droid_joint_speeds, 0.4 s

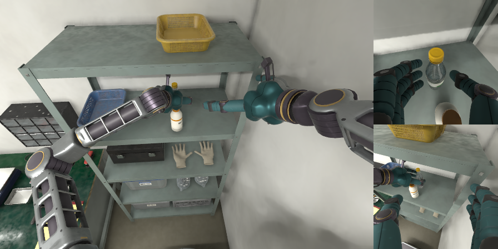R joints 14 -26 9 135 38 17 23, 586 -232 1707, 83 25 -50, 32 -95 7, 202, tips 0 -119 232, 37 116 235, 0 116 235, -37 116 235. L joints 38 81 96 113 51 -81 -34, 849 6 1502, 77 -21 -60, -25 -97 1, 84, tips 0 58 232, 37 -52 235, 0 -54 235, -37 -53 234. Torso joints 420. Camera 56 -6 2123, 69 -5 -72, -7 -100 0

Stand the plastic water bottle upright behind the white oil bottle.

[0.00, 0.00, 0.00, 0.00, 0.00, 0.00, 0.00, 0.00, 0.000, 0.000, 0.000, 0.000, 0.000, 0.000, 0.000, 0.000, 0.000, 0.000, 0.000, 0.000, 0.03, -0.01, 0.01, 0.09, -0.01, -0.02, 0.06, 0.50, 0.000, 0.025, 0.000, 0.000, -0.029, 0.000, 0.000, -0.026, 0.000, 0.000, -0.029, 0.000, 0.000]
